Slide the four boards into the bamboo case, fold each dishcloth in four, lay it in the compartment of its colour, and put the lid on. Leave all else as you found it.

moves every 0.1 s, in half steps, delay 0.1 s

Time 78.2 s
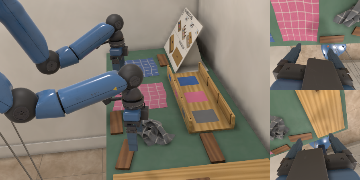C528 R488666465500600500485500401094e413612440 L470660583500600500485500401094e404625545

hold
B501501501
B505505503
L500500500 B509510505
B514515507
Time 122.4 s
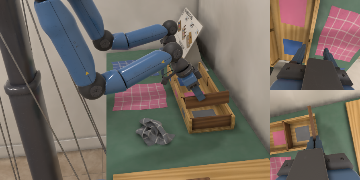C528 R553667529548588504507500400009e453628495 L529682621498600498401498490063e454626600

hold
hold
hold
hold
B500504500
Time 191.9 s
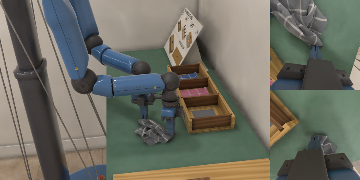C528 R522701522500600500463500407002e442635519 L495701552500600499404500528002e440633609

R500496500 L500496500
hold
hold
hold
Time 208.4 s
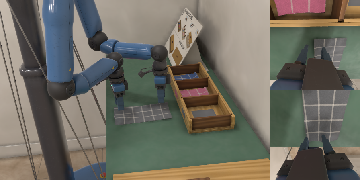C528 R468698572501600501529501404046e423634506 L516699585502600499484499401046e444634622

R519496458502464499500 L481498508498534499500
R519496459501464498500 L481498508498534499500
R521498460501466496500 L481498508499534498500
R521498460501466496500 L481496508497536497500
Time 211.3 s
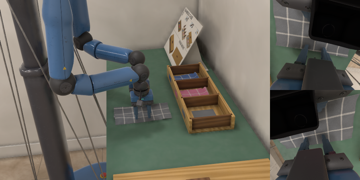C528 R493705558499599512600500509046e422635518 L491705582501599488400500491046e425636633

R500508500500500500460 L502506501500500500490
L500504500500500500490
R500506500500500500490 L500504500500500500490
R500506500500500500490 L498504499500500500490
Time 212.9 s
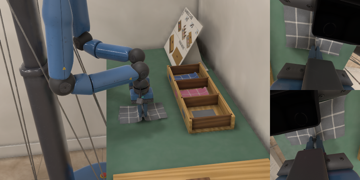C528 R493701558499599512600500509011e422635518 L491701582501599488400500491005e424636633

hold
hold
R500500500
hold
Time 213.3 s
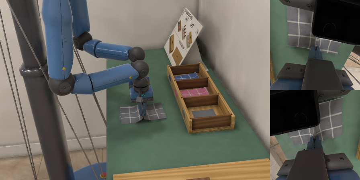C528 R494700558499599512600500509007e422635518 L491700582501599488400500491005e424636633

hold
R505468495500498494500 L505468495500500492500
R515436490502498486500 L515436490502500484500
R530420481502500476500 L530420481502500478500
R545418470502502469495 L547418471502502469500
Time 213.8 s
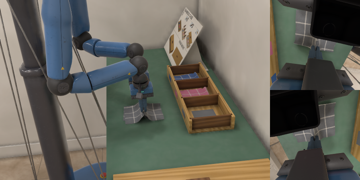C528 R495693557504599513599494509004e420635517 L493693581507599488401506491005e424636634

R565432459503502466500 L564432461503502466500
R579452452503502464500 L581450453503502464500
R588466449503502466500 L589464451503502466500
R596474451502502468500 L595474453502502468500
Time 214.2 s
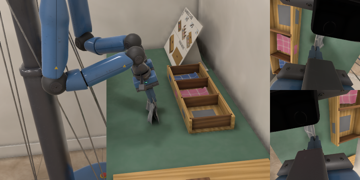C528 R508678548529594515595469508004e415634518 L507678572531594490405531492005e429636630

R596488465500502475500 L598488466502500476500
R596502480500502484500 L596504480502500486500
R595518494 L594518496
R590528503500500500500 L590528505
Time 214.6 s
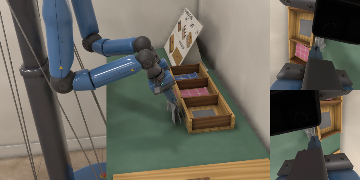C528 R530675540546587516588452506003e424635522 L528675564548587491412547494005e440635621

R583530505 L585532508499500502500
R575530505 L577534508
R571530506500500500500 L570534508
R567532505 L566534507
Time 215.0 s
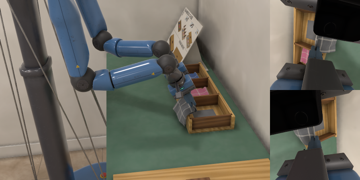C528 R549682541546587516588453506003e442636524 L547681565547588491412547494005e452631614

R559532505 L560536508
R550532505 L552536506
R543532503 L542534505
R534532503 L534532505
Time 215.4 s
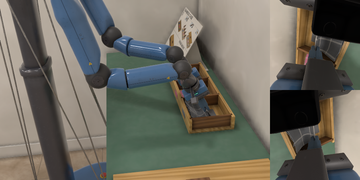C528 R563689542546588516588453506003e456634526 L561689566547588491412547494005e464626610

R531532502 L532534504
R529532501 L530534504
R527530501 L526530503
R520526501500500500524 L520526501500500500522
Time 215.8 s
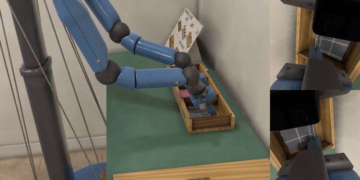C528 R570697543546587516588453506003e465631526 L568697567547588491412547494005e473620607

R510514501 L512514501
hold
R498496499
L498496501
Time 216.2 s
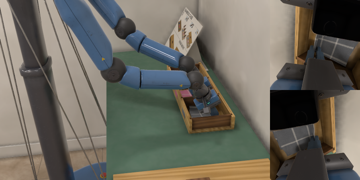C528 R573701543546588516588453506006e469629527 L572701567547588491412547494020e479615605

hold
hold
hold
hold
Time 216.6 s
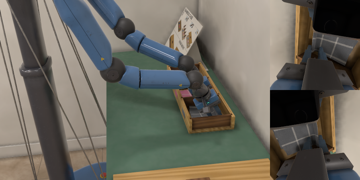C528 R573700543546587516588453506027e469629527 L571700567547588491412547494027e478616605

hold
hold
hold
hold
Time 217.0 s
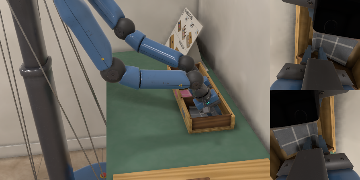C528 R573700543546587516588453506027e469630527 L571700567547588491412547494027e478616605

R499500502
hold
hold
hold
R494466498 L496466501
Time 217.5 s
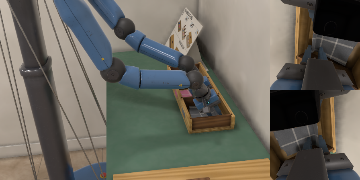C528 R573700543546588516588453506027e469630527 L571700567547588491412547494027e478616605

R489434495 L489434503
R478414490 L473416507
R461412482 L460412512
R439432465500502500500 L434432524
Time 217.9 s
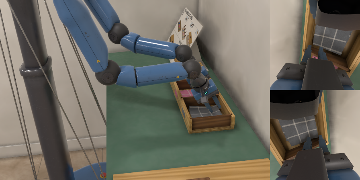C528 R569685541546587516588453506027e464631526 L568686568548588491412547494027e471622609

R424462449499506502513 L414460537499500502500
R436486436502518507500 L411484557500500506500
R459502427506530510500 L419498574503500511500
R476510425505534512500 L424508583504498516500
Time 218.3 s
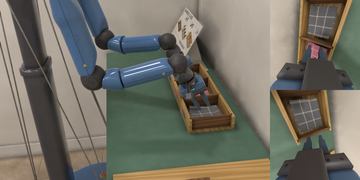C528 R555678529545589513589455497032e451635524 L550677579545589491411545494027e454631618

R483514429505534512500 L428510584502498517500
R487512432505536512500 L430512587502498517500
R485512432505536512500 L427510588504500518500
R483510429505536512500 L425510588504500518500
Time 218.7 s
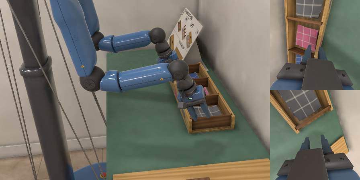C528 R552681513539592505589464470040e449635522 L534679597534594493406534494027e440635626

R483512431505536512500 L426510586504498516500
R485512432505536512500 L428510586504498516500
R485510432505534512500 L427510588504498518500
R485510432505534512500 L427510588504498518500
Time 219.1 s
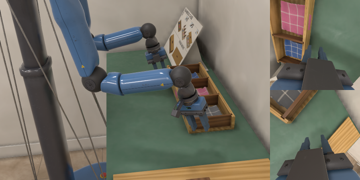C528 R548683498531595500580474445040e452634519 L518681617523597496403523494027e428636631

R483510431505536512500 L427508588504500518500
R483512431505536512500 L428508586504500518500
R482512433505534512500 L428508584504498518500
R484510434503534511500 L431508583504498516500
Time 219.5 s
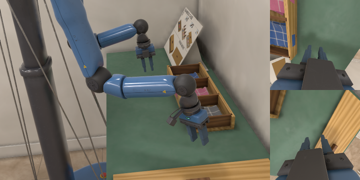C528 R544686482522597497564483425040e457633515 L502683636510599497401510494027e418636631

R484510434503536511500 L436508576505500514500
R482510433505536512500 L452508558503500511500
R484510434505534512500 L468506537502498509500
R484510434505534512500 L484502521
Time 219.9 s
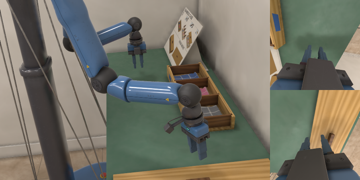C528 R540689468513599496542491410040e462631509 L490684650502600499400501493027e413635627

R484510436505536512500 L496500507501500502500
R485510438505534512500
R486508443504530509500
R488504458502522507500
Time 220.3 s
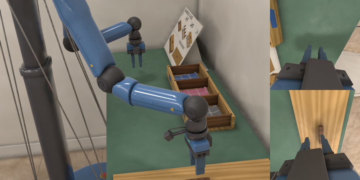C528 R537691453503600499517498401040e469626501 L489684652500600500400500493027e413635626

R493502473503514505500
R497502489501508502500
R499500496
hold
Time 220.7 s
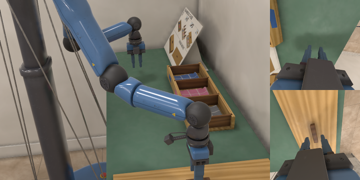C528 R536692448500600500507500400040e472623496 L489684652500600500400500493027e413635626

hold
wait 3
R502500501
hold
hold
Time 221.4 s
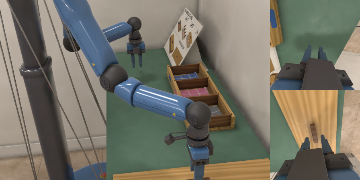C528 R536692448500600500507500400040e472623496 L489684652500600500400500493027e413635626

hold
R499516502
R501532502
R506538502
R506536502
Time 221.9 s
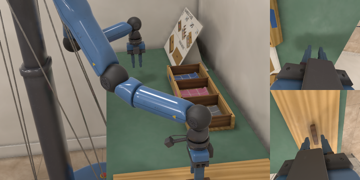C528 R536696448500600500507500400040e473623495 L489684652500600500400500493027e413635626

R504530501
R502522501
R501512502500498500500
hold
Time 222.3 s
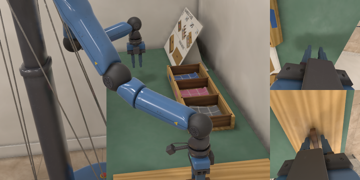C528 R537703449500600500507500400040e475621494 L489684652500600500400500493027e413635626

R500498500
R500498500500500500460
hold
hold
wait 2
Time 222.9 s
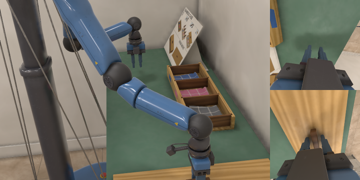C528 R537703449500600500508500400040e476621494 L489684652500600500400500493027e413635626

hold
hold
hold
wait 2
R500470500
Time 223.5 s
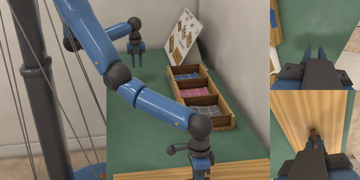C528 R537703449500600500508500400018e476621494 L489684652500600500400500493027e413635626

R499440502
R500418506498498499500
R496410522500492500500 L498500501
R493430556500480500500
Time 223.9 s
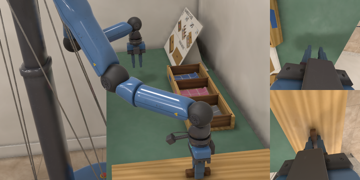C528 R537690450499600500510500400018e473623496 L489684652500600500400500493027e413635626

R492460587500470500500
R490482601500466500500
R491488605500466500500
R489492605500466500500
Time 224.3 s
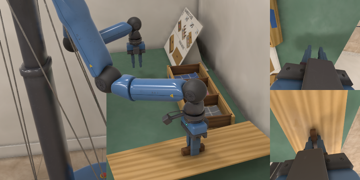C528 R535682469499600499532500405018e466629506 L489684652500600500400500493027e413635626

R489492605502464499500
R491492605502464501500
R495492606500466500500
R499492605500466500500
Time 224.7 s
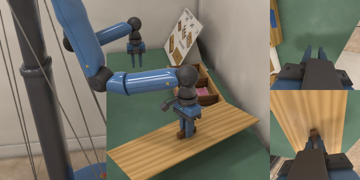C528 R533681493499600499557500418018e458633516 L489684652500600500400500493027e413635626

R504494604502466501500
R507494605502468501500
R512494604501468498500
R516494604501470498500
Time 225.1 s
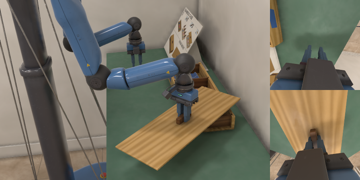C528 R534680516499600499576500435018e456634521 L489684652500600500400500493027e413635626

R520496605502470501500
R524496604502472501500
R529496603501472498500
R531496601501472498500
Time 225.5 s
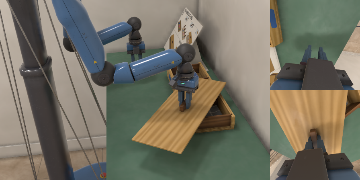C528 R539680539499600499589500454018e460633527 L489684652500600500400500493027e413635626

R534494600502472501500
R534494600502474501500
R533496602502474499500
R533496602502474499500
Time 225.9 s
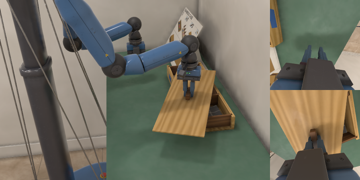C528 R546680561499600499597500475018e469629535 L489684652500600500400500493027e413635626

R534494600501474498500
R534494600501474498500
R532494597502474499500
R529496586502476499500
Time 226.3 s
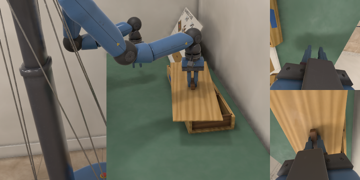C528 R553680584500600499600500496018e480621546 L489684652500600500400500493027e413635626

R525500569501482498500
R522508541500490494500
R518514517502496492500
R510510503502500494500
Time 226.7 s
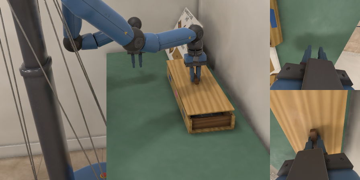C528 R558682596503600499600497508018e488611556 L489684652500600500400500493027e413635626

hold
hold
hold
hold
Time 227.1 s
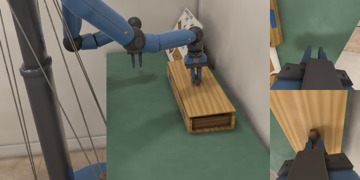C528 R559684596504600500600496507018e489611556 L489684652500600500400500493027e413635626

hold
R500496500
hold
hold
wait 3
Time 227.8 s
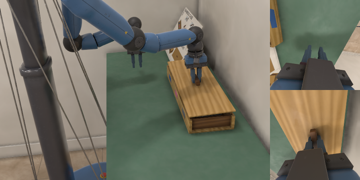C528 R559684596504600500600496507018e489611556 L489684652500600500400500493027e413635626

hold
R498494499
hold
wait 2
R501504504500498500500
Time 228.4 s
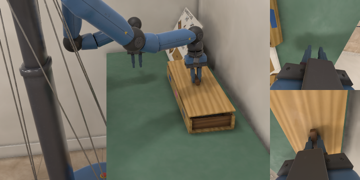C528 R559683596504600500600496507018e489611556 L489684652500600500400500493027e413635626

R500512506
R500512506
R499506502
R494502498
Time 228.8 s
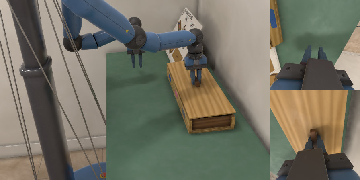C528 R559686597504600500600496508018e490609557 L489684652500600500400500493027e413635626

R490502497
R494502500501500502500
R498504501500500506500
R500506500500500506500
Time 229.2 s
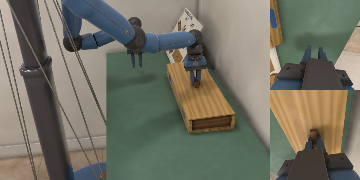C528 R558688597503600500600497508018e489610557 L489684652500600500400500493027e413635626

R502504501499500504500
R502502501499500502500
R502502501
hold
